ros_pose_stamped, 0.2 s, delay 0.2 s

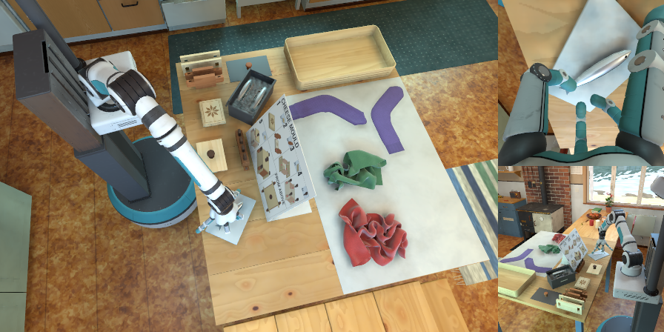R 344 -554 54, 0 -1 -100, 47 -88 1, 32, tips 0 -24 132, 111 -36 131, 14 19 132, -14 19 132, -111 -36 131. Base. Camera 326 -839 1252, 14 36 -92, 95 -32 2
pose: {position: {x: 0.3442, y: -0.5539, z: 0.0541}, orientation: {x: 0.970, y: 0.242, z: 0.001, w: 0.005}}
gripper: {position: 0.0317}
thumb: {thumb_x: 0.0000, thumb_y: -0.0240, thumb_z: 0.1323}
index: {index_x: 0.1108, index_y: -0.0362, index_z: 0.1311}
middle: {middle_x: 0.0137, middle_y: 0.0192, middle_z: 0.1322}
ring: {ring_x: -0.0140, ring_y: 0.0194, ring_z: 0.1324}
little: {little_x: -0.1113, little_y: -0.0361, little_z: 0.1307}
base: {forward: 0.0000, left: 0.0000, turn_left: 0.000}

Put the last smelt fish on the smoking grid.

pose: {position: {x: 0.3459, y: -0.5555, z: 0.0155}, orientation: {x: 0.971, y: 0.241, z: 0.000, w: 0.000}}
gripper: {position: 0.0315}
thumb: {thumb_x: 0.0000, thumb_y: -0.0235, thumb_z: 0.1323}
index: {index_x: 0.1124, index_y: -0.0368, index_z: 0.1295}
middle: {middle_x: 0.0137, middle_y: 0.0188, middle_z: 0.1321}
ring: {ring_x: -0.0136, ring_y: 0.0190, ring_z: 0.1324}
little: {little_x: -0.1125, little_y: -0.0364, little_z: 0.1294}
base: {forward: 0.0000, left: 0.0001, turn_left: 0.000}
